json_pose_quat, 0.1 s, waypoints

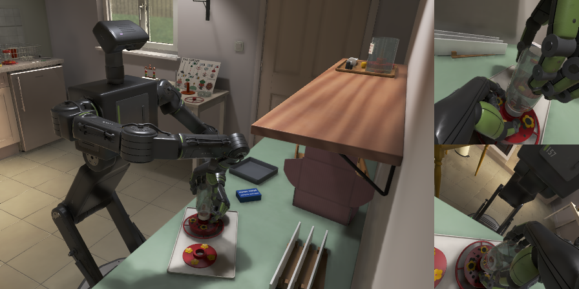R 426 -23 143, 1 0 -100, -100 3 -1, 57, tips 15 11 125, 22 82 126, 4 83 126, -12 75 122, -27 78 109. L 429 -9 39, -16 -78 -60, -98 22 -3, 23, tips 21 -21 124, 18 -74 125, 6 -43 72, -10 -41 65, -21 -39 59. Base. Camera 945 -851 741, -46 80 -39, 86 51 4
{"right": {"position": [0.426, -0.023, 0.143], "rotation": [0.001, -0.695, 0.719, -0.004], "gripper": 0.057, "thumb": [0.015, 0.011, 0.125], "index": [0.022, 0.082, 0.126], "middle": [0.004, 0.083, 0.126], "ring": [-0.012, 0.075, 0.122], "little": [-0.027, 0.078, 0.109]}, "left": {"position": [0.429, -0.009, 0.039], "rotation": [0.341, 0.555, -0.702, 0.288], "gripper": 0.023, "thumb": [0.021, -0.021, 0.124], "index": [0.018, -0.074, 0.125], "middle": [0.006, -0.043, 0.072], "ring": [-0.010, -0.041, 0.065], "little": [-0.021, -0.039, 0.059]}, "base": [0.000, 0.000, 0.000]}

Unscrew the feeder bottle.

{"right": {"position": [0.426, -0.024, 0.141], "rotation": [-0.001, -0.502, 0.865, -0.001], "gripper": 0.075, "thumb": [0.016, 0.002, 0.124], "index": [0.021, 0.090, 0.126], "middle": [0.004, 0.090, 0.126], "ring": [-0.012, 0.089, 0.122], "little": [-0.027, 0.091, 0.108]}, "left": {"position": [0.426, -0.007, 0.024], "rotation": [0.340, 0.565, -0.702, 0.270], "gripper": 0.025, "thumb": [0.015, -0.020, 0.124], "index": [0.015, -0.077, 0.125], "middle": [0.006, -0.044, 0.072], "ring": [-0.010, -0.041, 0.064], "little": [-0.021, -0.039, 0.058]}}
